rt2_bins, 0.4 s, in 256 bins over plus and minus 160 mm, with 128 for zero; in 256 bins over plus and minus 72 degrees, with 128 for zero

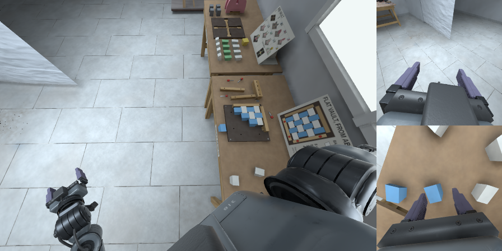R -178 -268 84, 1 1 -100, 19 -98 -1, 63. L 484 392 356, 86 25 -44, 20 -97 -17, 94. Base. Head -36 69. Camera 205 -33 925, 29 -21 -93, -59 -81 0

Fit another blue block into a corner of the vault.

0 114 141 118 127 128 135 84 128 128 128 128 128 128 0 128 128 128 128 128
